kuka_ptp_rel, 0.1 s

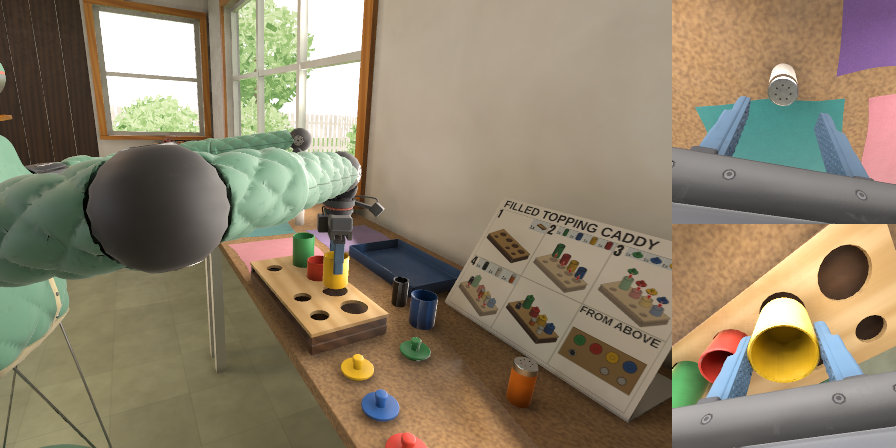R joints 107 25 -101 94 -76 85 -113, 797 12 899, 0 0 -100, 0 -100 0, 57. L joints 99 75 -89 87 92 -100 11, 738 698 909, 0 0 -100, 0 -100 0, 65. Torso joints 455. Base. Camera 676 -787 1235, 14 95 -29, 99 -13 5

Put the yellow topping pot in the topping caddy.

R: PTP_REL {A1 -0.12, A2 -0.07, A3 -0.05, A4 0.01, A5 -0.12, A6 -0.11, A7 0.08}
R: GRIP(47.6)
